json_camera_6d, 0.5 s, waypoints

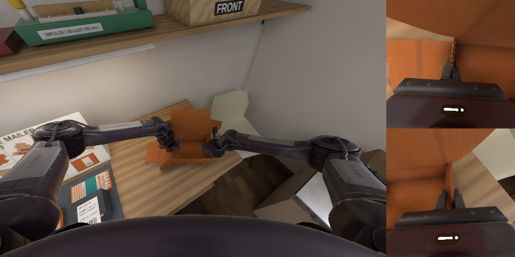R 96 104 767, -2 9 100, 100 -1 2, 18. L -125 119 785, 0 37 93, 100 0 0, 2. Base. Head 0 52. Camera 707, 0 -62 -78
{"right": {"position": [0.096, 0.104, 0.767], "rotation": [-0.007, -0.996, 0.088, 1.000, -0.005, 0.024], "gripper": 0.018}, "left": {"position": [-0.125, 0.119, 0.785], "rotation": [-0.004, -0.928, 0.371, 1.000, -0.004, 0.002], "gripper": 0.002}, "base": [0.000, 0.000, 0.000], "head": [-0.001, 0.900]}

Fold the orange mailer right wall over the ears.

{"right": {"position": [0.107, 0.101, 0.765], "rotation": [-0.017, -0.995, 0.094, 1.000, -0.016, 0.011], "gripper": 0.008}, "left": {"position": [-0.129, 0.128, 0.794], "rotation": [-0.009, -0.925, 0.380, 1.000, -0.005, 0.011], "gripper": 0.000}, "base": [0.000, 0.000, 0.000], "head": [-0.007, 0.901]}
